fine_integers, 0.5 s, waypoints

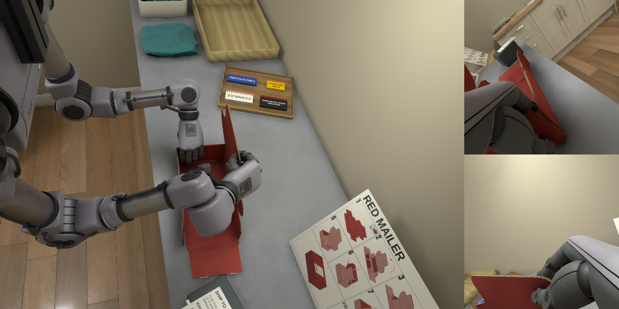R 490 -34 276, 2 86 -50, 98 8 17, 0, tips 15 41 124, 21 53 125, 5 51 125, -11 49 122, -28 47 109. L 379 152 34, 1 -1 -100, 4 100 -1, 10, tips 15 -35 125, 21 -59 127, 5 -59 127, -12 -59 122, -31 -63 109. Base. Camera 295 -524 986, 21 56 -80, 98 -18 12
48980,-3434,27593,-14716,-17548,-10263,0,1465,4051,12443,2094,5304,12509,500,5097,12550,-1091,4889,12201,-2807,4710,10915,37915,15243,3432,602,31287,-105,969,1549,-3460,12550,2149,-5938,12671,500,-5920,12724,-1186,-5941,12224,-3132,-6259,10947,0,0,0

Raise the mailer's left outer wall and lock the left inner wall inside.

48726,-3419,27045,-14780,-17491,-10153,0,1584,7444,10687,1897,3031,11308,500,3976,12041,-1089,4275,11921,-2871,4623,10892,37815,15236,3649,407,33134,103,1083,1522,-3477,12523,2119,-6090,12700,500,-5942,12712,-1169,-5950,12230,-3126,-6315,10952,-10,11,2
